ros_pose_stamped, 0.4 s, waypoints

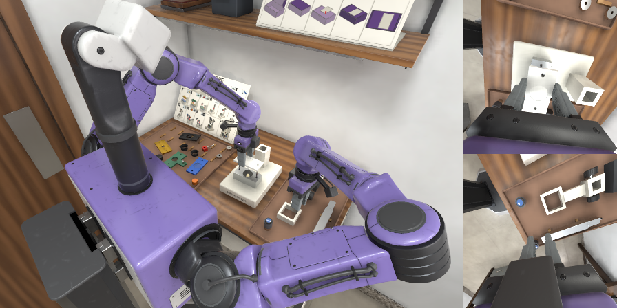R 450 -170 172, 0 0 -100, 100 0 0, 22. L 500 106 153, 1 0 -100, 97 22 1, 51. Base. Camera -64 -403 812, 53 55 -64, 72 -69 0
right_pose: {position: {x: 0.4502, y: -0.1701, z: 0.1720}, orientation: {x: 0.706, y: 0.708, z: -0.001, w: 0.000}}
right_gripper: {position: 0.0223}
left_pose: {position: {x: 0.4998, y: 0.1058, z: 0.1528}, orientation: {x: 0.623, y: 0.782, z: 0.004, w: 0.004}}
left_gripper: {position: 0.0510}
base: {forward: 0.0000, left: 0.0000, turn_left: 0.000}

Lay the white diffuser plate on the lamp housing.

right_pose: {position: {x: 0.4502, y: -0.1700, z: 0.1720}, orientation: {x: 0.706, y: 0.708, z: -0.001, w: 0.000}}
left_pose: {position: {x: 0.4994, y: 0.1050, z: 0.1401}, orientation: {x: 0.624, y: 0.782, z: 0.004, w: 0.004}}
left_gripper: {position: 0.0410}
base: {forward: -0.0001, left: 0.0000, turn_left: 0.000}
